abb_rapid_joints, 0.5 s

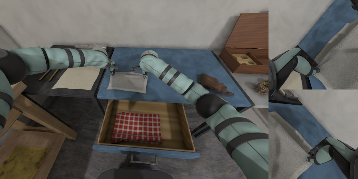R joints 75 21 -45 70 56 -97 86, 673 -42 843, 0 1 -100, 99 -10 0, 3, tips 12 28 105, 17 43 106, 3 45 106. L joints 102 48 -103 75 84 -47 71, 691 160 843, 0 0 -100, -100 10 0, 3, tips 11 -27 105, 15 -43 105, 3 -42 106. Torso joints 175. Base. Head 2 38. Camera 193 4 1285, 63 3 -77, 3 -100 -1
T_ROB_R: MoveAbsJ [75.5,21.2,-44.6,69.8,56.1,-97.3,86.3], vmax, fine, tool0;
T_ROB_R: g_MoveTo 2.9;
T_ROB_R: Set_thumb [11.8,28.3,105.1];
T_ROB_R: Set_index [17.3,42.7,105.6];
T_ROB_R: Set_middle [3.0,44.9,106.0];
T_ROB_L: MoveAbsJ [102.4,48.1,-102.7,74.8,83.9,-47.2,71.5], vmax, fine, tool0;
T_ROB_L: g_MoveTo 3.0;
T_ROB_L: Set_thumb [11.0,-27.0,104.8];
T_ROB_L: Set_index [14.7,-42.8,105.5];
T_ROB_L: Set_middle [3.2,-42.4,105.5];
Set_torso [174.9];
Set_base [0.0,0.0,0.0];
Set_head [2.0,38.0];

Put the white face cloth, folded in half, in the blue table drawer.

T_ROB_R: MoveAbsJ [76.8,28.8,-39.7,88.0,72.1,-117.0,94.5], vmax, fine, tool0;
T_ROB_R: g_MoveTo 0.0;
T_ROB_R: Set_thumb [15.3,50.6,96.5];
T_ROB_R: Set_index [16.2,27.8,99.2];
T_ROB_R: Set_middle [4.1,37.9,102.5];
T_ROB_L: MoveAbsJ [113.7,55.9,-102.8,92.9,88.0,-60.3,86.7], vmax, fine, tool0;
T_ROB_L: g_MoveTo 0.0;
T_ROB_L: Set_thumb [14.3,-48.7,97.2];
T_ROB_L: Set_index [16.5,-29.3,100.0];
T_ROB_L: Set_middle [4.2,-35.7,102.0];
Set_base [-0.2,0.0,0.0];
Set_head [2.0,37.9];
